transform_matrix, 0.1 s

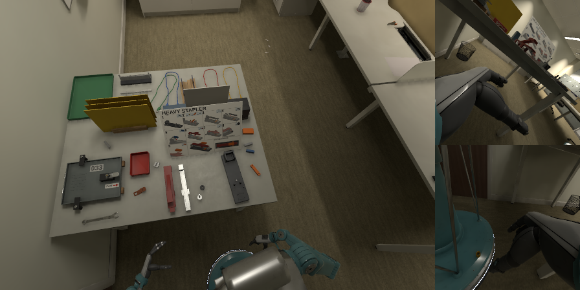R 200 -191 428, -37 33 -87, 67 74 0, 57, tips 15 -2 125, 15 96 125, 7 44 74. L 391 321 752, -5 -99 -14, -99 4 9, 96, tips 15 12 123, 21 -106 124, 4 -106 125. Base. Camera 371 106 1966, 37 -21 -91, -40 -92 5
right matrix: -0.641 0.671 -0.373 0.200 0.583 0.741 0.333 -0.191 0.500 -0.003 -0.866 0.428; gripper: 0.057; thumb: 0.015 -0.002 0.125; index: 0.015 0.096 0.125; middle: 0.007 0.044 0.074
left matrix: 0.085 -0.995 -0.054 0.391 -0.146 0.041 -0.988 0.321 0.986 0.092 -0.142 0.752; gripper: 0.096; thumb: 0.015 0.012 0.123; index: 0.021 -0.106 0.124; middle: 0.004 -0.106 0.125
base: 0.000 0.000 0.000

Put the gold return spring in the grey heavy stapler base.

right matrix: -0.641 0.672 -0.372 0.189 0.583 0.741 0.333 -0.179 0.499 -0.003 -0.867 0.402; gripper: 0.052; thumb: 0.015 0.001 0.125; index: 0.015 0.091 0.125
